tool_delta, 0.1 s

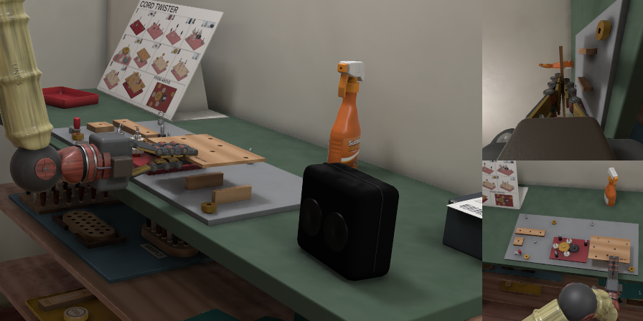R -83 343 1276, 81 3 59, -3 100 -1, 5. Base. Camera 435, 2 26 97, 100 -7 0

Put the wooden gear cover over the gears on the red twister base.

R453500502501499500495 B500500500
